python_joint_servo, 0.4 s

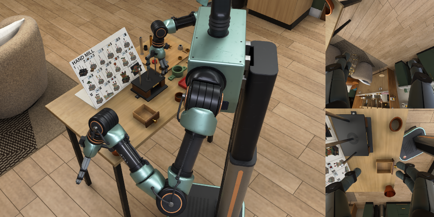R joints -22 61 120 60 -77 -125, 351 -373 238, 7 13 -99, -87 49 0, 80, tips 0 -52 146, 12 45 147, -12 45 147. L joints 7 36 133 31 -108 -58, 469 332 395, 44 8 -89, -18 98 0, 126, tips 0 75 145, 12 -74 147, -12 -74 147. Torso joints 903. Base. Camera 50 945 1382, 14 -67 -73, -98 -18 -2
right.servo_j([-0.384, 1.072, 2.097, 1.041, -1.345, -2.178])
right.gripper.move(0.080)
right.move_thumb(0.000, -0.052, 0.146)
right.move_index(0.012, 0.045, 0.147)
right.move_middle(-0.012, 0.045, 0.147)
left.servo_j([0.126, 0.628, 2.316, 0.536, -1.884, -1.009])
left.gripper.move(0.126)
left.move_thumb(0.000, 0.075, 0.145)
left.move_index(0.012, -0.074, 0.147)
left.move_middle(-0.012, -0.074, 0.147)
torso.move(0.903)
base.move(0.000, 0.000, 0.000)

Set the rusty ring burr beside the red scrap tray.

right.servo_j([-0.559, 0.935, 2.010, 0.829, -1.239, -2.149])
right.gripper.move(0.057)
right.move_thumb(0.000, -0.041, 0.146)
right.move_index(0.012, 0.037, 0.146)
right.move_middle(-0.012, 0.037, 0.146)
left.servo_j([0.126, 0.627, 2.315, 0.535, -1.884, -1.010])
